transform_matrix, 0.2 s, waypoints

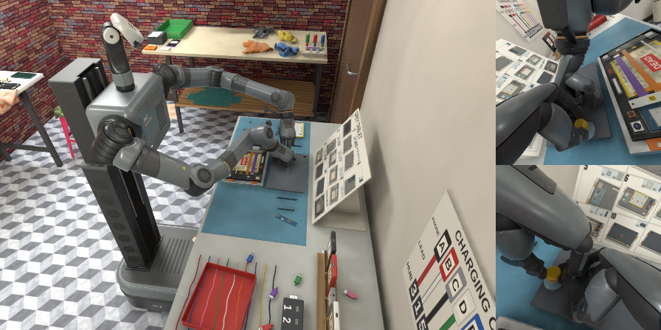R 590 196 9, -11 37 -92, 98 -14 -17, 12, tips 18 26 108, 26 65 108, 6 44 75, -13 40 67. L 592 242 45, -3 -3 -100, -30 95 -2, 13, tips 16 -30 123, 25 -60 126, 6 -59 125, -14 -43 57. Base. Camera 603 -930 950, -11 75 -65, 99 14 -1
right matrix: 0.193 0.975 -0.106 0.590 0.917 -0.141 0.374 0.196 0.349 -0.170 -0.921 0.009; gripper: 0.012; thumb: 0.018 0.026 0.108; index: 0.026 0.065 0.108; middle: 0.006 0.044 0.075; ring: -0.013 0.040 0.067
left matrix: -0.954 -0.297 -0.027 0.592 -0.297 0.954 -0.034 0.242 0.036 -0.024 -0.999 0.045; gripper: 0.013; thumb: 0.016 -0.030 0.123; index: 0.025 -0.060 0.126; middle: 0.006 -0.059 0.125; ring: -0.014 -0.043 0.057
base: 0.000 0.000 0.000

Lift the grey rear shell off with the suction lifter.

right matrix: 0.198 0.974 -0.113 0.590 0.918 -0.144 0.370 0.195 0.344 -0.177 -0.922 -0.002; thumb: 0.017 0.027 0.108; index: 0.025 0.067 0.109
left matrix: -0.955 -0.297 -0.027 0.592 -0.296 0.955 -0.037 0.242 0.037 -0.027 -0.999 0.047; gripper: 0.000; thumb: 0.024 -0.075 0.098; index: 0.023 -0.031 0.111; middle: 0.006 -0.036 0.112
